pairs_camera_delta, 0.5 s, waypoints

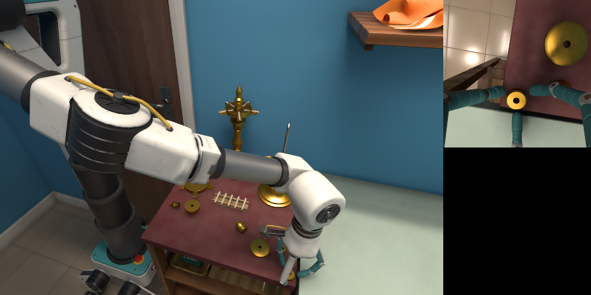R 177 328 602, 1 80 60, 61 -48 63, 39, tips 0 -25 199, 23 13 199, -22 13 199. Camera 638, -1 -80 -60

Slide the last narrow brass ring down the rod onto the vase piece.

position x=+0 y=+1 z=+0 rotation rx=-0.1 ry=+0.1 rz=-0.1 grip=-6 thumb thumb_x=+0 thumb_y=+4 thumb_z=+0 index index_x=-4 index_y=-2 index_z=+0 middle middle_x=+3 middle_y=-2 middle_z=+0
